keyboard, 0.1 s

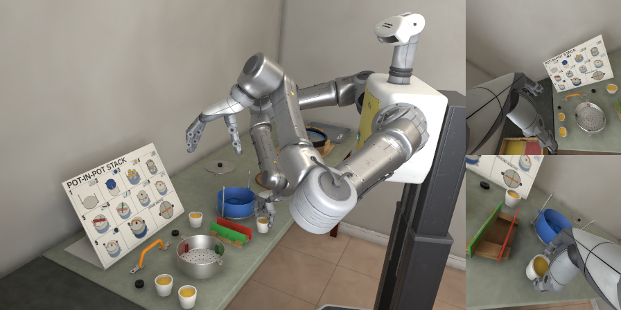R 141 781 1246, 0 100 0, -61 0 79, 29, tips 13 17 134, 17 77 135, 7 47 73, -11 43 66. L -30 378 953, 0 100 0, 99 0 -13, 104, tips 9 10 133, 25 -112 135, 6 -113 135, -11 -113 131. Base. Camera 822, 1 39 92, 100 -4 0

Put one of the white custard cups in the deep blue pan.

R> x15 middle 0 0 -1 ring 0 1 -1
